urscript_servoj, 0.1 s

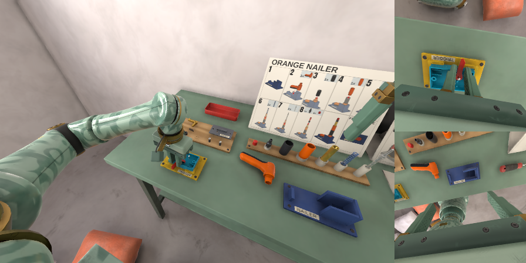R joints 131 43 -87 104 -115 134 -165, 469 -200 279, -1 -1 -100, 0 -100 1, 110. L joints 68 48 -55 125 128 -140 -64, 433 215 41, 0 2 -100, 10 99 2, 17. Torso joints 211. Base. Head 24 43. Camera 200 33 449, 67 29 -69, 40 -92 0
servoj([2.2790, 0.7567, -1.5177, 1.8144, -2.0085, 2.3403, -2.8837]) # right
rq_move(0) # right
servoj([1.1890, 0.8314, -0.9679, 2.1802, 2.2288, -2.4488, -1.1194]) # left
rq_move(215) # left
set_torso([0.211])
set_base([0.000, 0.000, 0.0000])
set_head([0.4117, 0.7557])

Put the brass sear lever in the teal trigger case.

servoj([1.2383, 0.8332, -0.9807, 2.1634, 2.2707, -2.4556, -1.1149]) # left
set_base([0.000, 0.000, -0.0001])
